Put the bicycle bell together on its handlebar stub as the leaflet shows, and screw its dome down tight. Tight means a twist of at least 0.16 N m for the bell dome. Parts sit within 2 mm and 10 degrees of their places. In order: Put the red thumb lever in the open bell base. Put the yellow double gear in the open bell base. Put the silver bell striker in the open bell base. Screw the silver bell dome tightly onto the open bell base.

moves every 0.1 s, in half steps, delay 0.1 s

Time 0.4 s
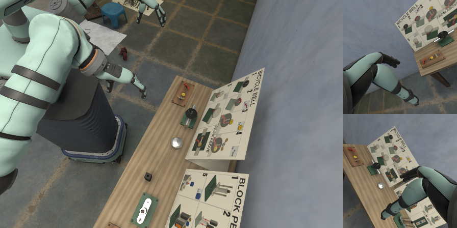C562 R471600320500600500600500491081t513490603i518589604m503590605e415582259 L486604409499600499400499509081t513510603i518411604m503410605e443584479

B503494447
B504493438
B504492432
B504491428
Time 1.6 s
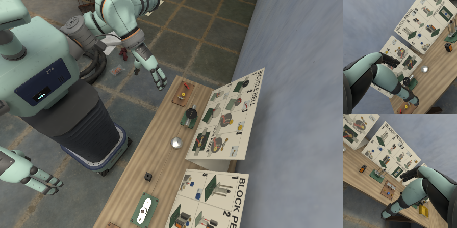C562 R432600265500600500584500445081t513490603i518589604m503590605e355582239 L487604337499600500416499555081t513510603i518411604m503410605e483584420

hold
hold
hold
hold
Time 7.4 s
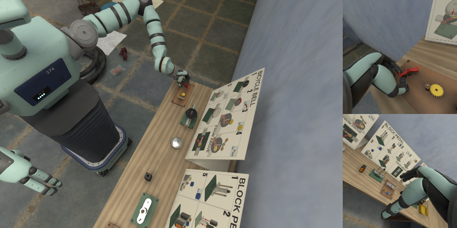C562 R433600266500600500584500445081t513490603i518589604m503590605e355582239 L531684398529591469428500431006t515475590i515450592m505463562e472609454

Lt500497499i500503499
Lm500500497e502510502
Lm500500497e500526506
Re502500500 Lt500497499e495536512
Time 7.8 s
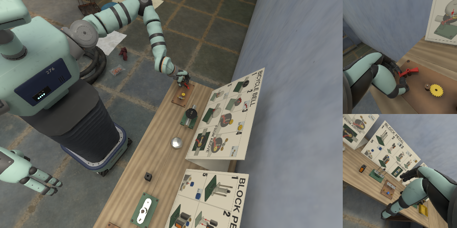C562 R433600266500600500584500445081t513490603i518589604m503590605e355582239 L531684398529591469428500431005t515474590i515451591m505463558e472610455

Li501503499m500500498e491548515
Lm500500498e489552515
Le489558511
Le487564511
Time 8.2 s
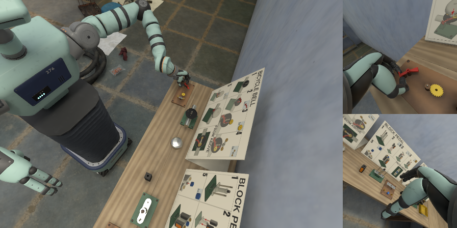C562 R433599266500600500584500445081t513490603i518589604m503590605e355582239 L531684398529591469428499431004t515474590i516451592m505463556e469621459

L498496498500500498500e485576507
Le480590504
Le472606498
Le469614485
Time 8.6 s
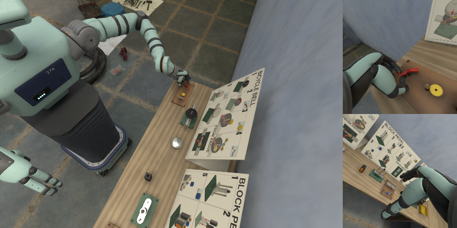C562 R433600266500600500584500445081t513490603i518589604m503590605e355582239 L531684398528591469428499431004t515474590i516451592m505463556e464639460

L500496500e466618471
Le465620455
Le465616439
Le464606425
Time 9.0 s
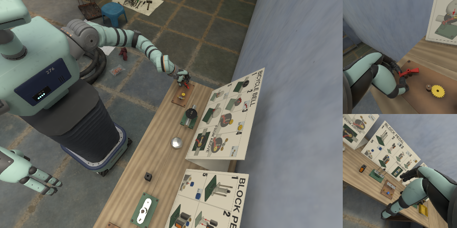C562 R433600266500600500584500445081t513490603i518589604m503590605e355582239 L531684399528591469428499431004t514474590i516451592m505463556e456664452

L498494496500498496500e465594415
Lt501497500e467582405
L498496496e472570397
Le474556396
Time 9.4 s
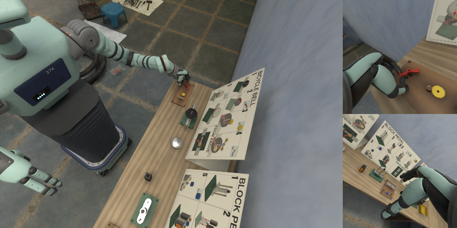C562 R433600266500600500584500445081t513490603i518589604m503590605e355582239 L531684399529591469428499431004t515474591i516451592m505463556e448682433

L498492498502500500500e484534419
L498486498e499510458
L498476498
L498468500
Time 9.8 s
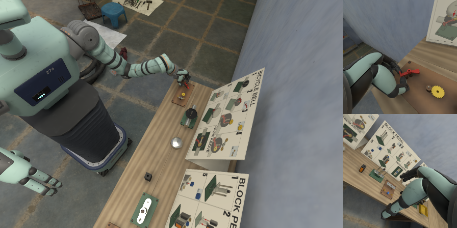C562 R433600266500600500584500445081t513490603i518589604m503590605e355582239 L531682399529591470428500431004t515474591i516451592m505463556e447686422

L498458498
L498450494502500500500
L498444480
L497436464502498502500
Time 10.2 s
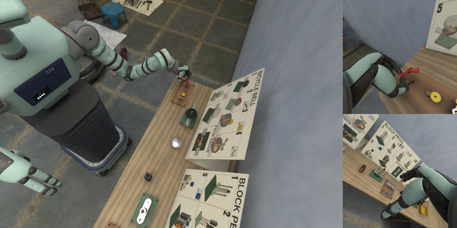C562 R433600266500600500584500445081t513490603i518589604m503590605e355582239 L531672396529591470428500431004t515474591i516451592m505463556e452685414

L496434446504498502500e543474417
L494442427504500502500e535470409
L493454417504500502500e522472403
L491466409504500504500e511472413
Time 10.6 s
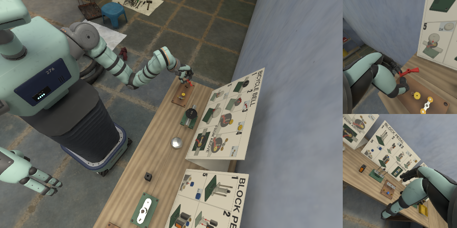C562 R433600266500600500584500445081t513490603i518589604m503590605e355582239 L530660382527592473428500430004t515474591i516451592m505463556e459679394

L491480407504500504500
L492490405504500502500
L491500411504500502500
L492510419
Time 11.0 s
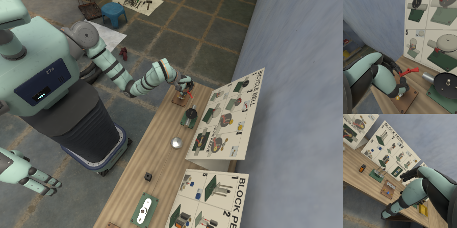C562 R433600266500600500584500445081t513490603i518589604m503590605e355582239 L528658361524594476428501430003t515473591i516452591m505463556e459674379

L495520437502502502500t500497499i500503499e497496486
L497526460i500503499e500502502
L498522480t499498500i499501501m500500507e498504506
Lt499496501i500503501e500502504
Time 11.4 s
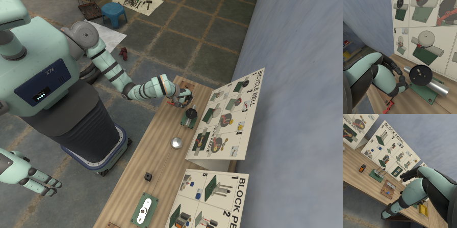C562 R433600266500600500584500445081t513490603i518589604m503590605e355582239 L528663351523595477428501431000t515470590i516455590m505463557e458674377

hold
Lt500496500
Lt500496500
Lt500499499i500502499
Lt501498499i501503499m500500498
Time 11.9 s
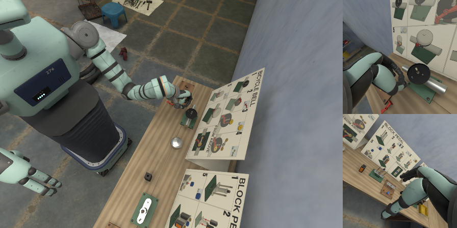C562 R433600266500600500584500445081t513490603i518589604m503590605e355582239 L528664351523595477428501431000t514466591i516456592m505463562e458674377

L496498506500510500500t500499499i500502499
L487498513502534498500t500504500i499496500m500500499
L482498521504550498500t500510501i499489500m500500501
L480498522504556500500t500511500i499486500e507520565
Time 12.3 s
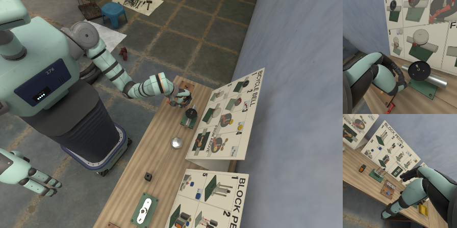C562 R433600266500600500584500445081t513490603i518589604m503590605e355582239 L525664352519595474414503448000t514470591i515453592m505463561e458677384

L482500523502558500500t500509500i499489500
L482502523502558500500m500500501
L482502521504558498500
L482504519504556498500
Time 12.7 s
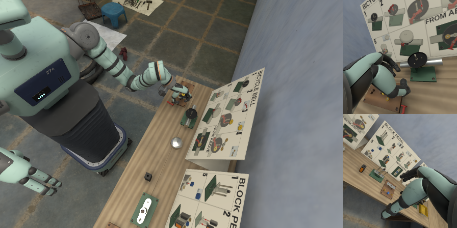C562 R433600266500600500584500445081t513490603i518589604m503590605e355582239 L521665357507595471401505489013t514478591i515443592m505463562e459680398

L482506519502556500500
L482508519502558500500
L483510517504558500500
L485514517504556500500
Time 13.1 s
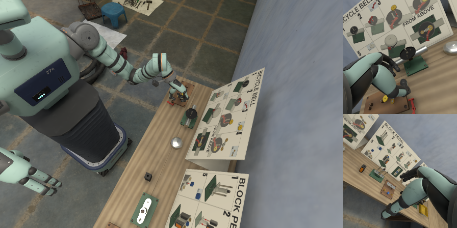C562 R433600266500600500584500445081t513490603i518589604m503590605e355582239 L517667360496596473405505532013t514478591i515442592m505463562e459681410

L487516517502556500500
L487516515502558500500
L487516513504558500500e507492519
L487516511504556498500
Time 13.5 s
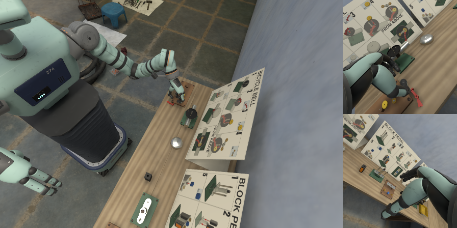C562 R433600266500600500584500445081t513490603i518589604m503590605e355582239 L514671364486597480428504569013t514478591i515442592m505463562e459679417

L487518509504556498500
L489520509504556500500e515486509
L489520509502556500500e518486503
L489520507504556500500e520484504
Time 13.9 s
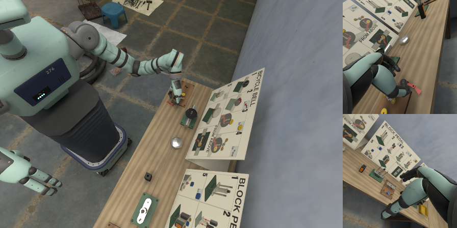C562 R433600266500600500584500445081t513490603i518589604m503590605e355582239 L512676366480598490464503593013t514478591i515442592m505463562e462677420

L489520507504556498500e522480502
L491520507504556498500e522478500
L492516505504544500500
L494506504502522500500
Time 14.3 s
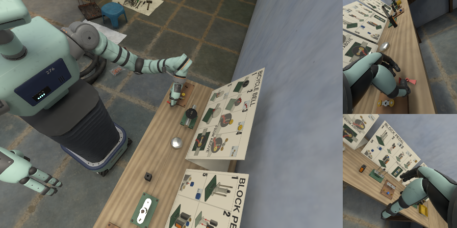C562 R433600266500600500584500445081t513490603i518589604m503590605e355582239 L510681367479598501503500600013t514478591i515442592m505463562e466673421

hold
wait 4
L498498502
hold
hold
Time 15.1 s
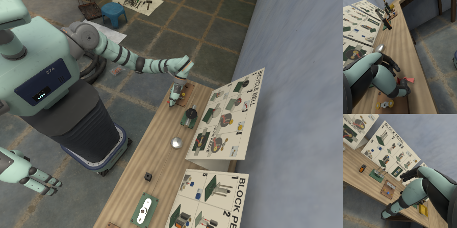C562 R433600266500600500584500445081t513490603i518589604m503590605e355582239 L510682368479598501505500600013t514478591i515442592m505463562e467672421

L500504498500498500500
L500510498500496500500
L498512498500494500500
L498514500500494500500
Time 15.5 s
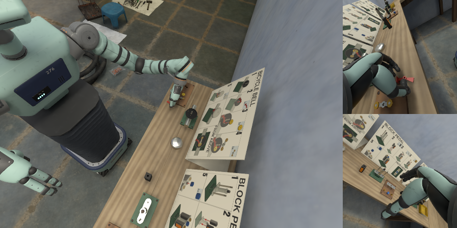C562 R433600266500600500584500445081t513490603i518589604m503590605e355582239 L510683367479598501503500600013t514478591i515442592m505463562e465674420

L498514500500494500500
L498512500500494498500
L498506502
L498500502
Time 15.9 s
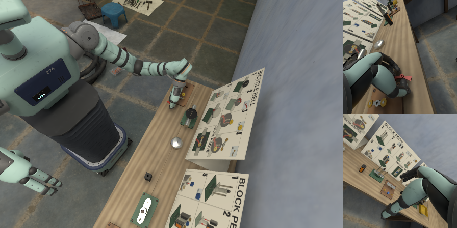C562 R433600266500600500584500445081t513490603i518589604m503590605e355582239 L510687367479598500499500600013t514478591i515442592m505463562e463676419

L498498502500500500500
Lt500497500i500503500
Lt500495500i500505500
Li500505500
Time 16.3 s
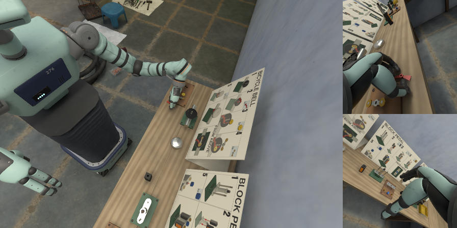C562 R433600266500600500584500445081t513490603i518589604m503590605e355582239 L510687367479598500499500600011t514477591i514444592m505463562e463676419

Li500505500
Li501505500
Lt500498500i501505500
Lt500498500i501505500
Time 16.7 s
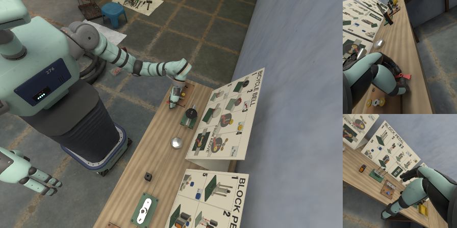C562 R433600266500600500584500445081t513490603i518589604m503590605e355582239 L510687367479598500499500600005t515474591i515450592m505463562e463676419

Lt500497500i500505500
Lt500496500i500505500
Lt500498499i500500499
Lt500499498i501502498m500500499
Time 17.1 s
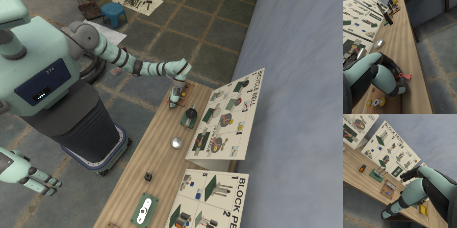C562 R433600266500600500584500445081t513490603i518589604m503590605e355582239 L510687367479598500499500600001t515472591i515454593m505463562e463676419

Lt500499498m500500498
L498498498t500498499i501504499m500500497
L498496494500494500500i500503499
L497492492500488500500m500500497e493508483
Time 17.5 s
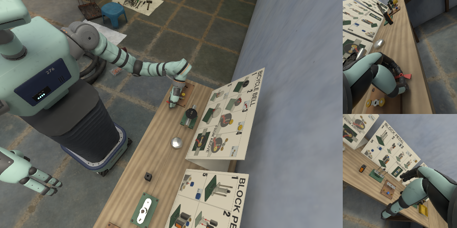C562 R433600266500600500584500445081t513490603i518589604m503590605e355582239 L510687367479598500498500600001t515472590i516455591m505463560e463676419

L495492492500478500500t500497499
L497494492500468500500
L497496492498464500500
L497496492498462500500
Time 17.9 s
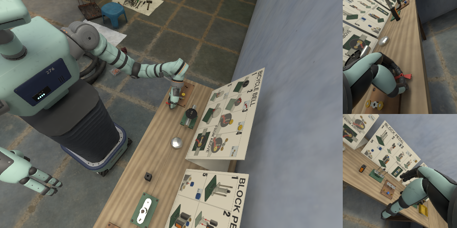C562 R433600266500600500584500445081t513490603i518589604m503590605e355582239 L509686365480598496479500598000t515472590i516455591m505463558e459680417

L499496492500462500500e476520480
L498496494500462500500e476520478
L496498494500464500500
L497498492500464498500
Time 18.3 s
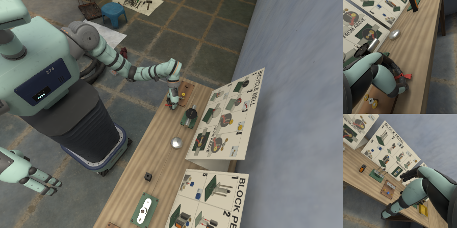C562 R433600266500600500584500445081t513490603i518589604m503590605e355582239 L509686363481598490452500588000t515472590i516455591m505463557e453684413

L499498492500462498500
L498498494500462500500e476514476
L498500494500464500500
L496502494500466500500t500498499
